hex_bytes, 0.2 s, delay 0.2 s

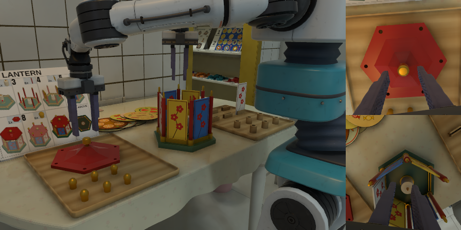R 25 154 1036, 0 100 1, 100 0 0, 30. L -271 289 814, 0 100 0, 70 0 72, 56. Base. Camera 391, 0 28 96, 100 -1 0

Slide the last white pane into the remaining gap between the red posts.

9B997D8377FD7FC915C32800800800800800800906800800800
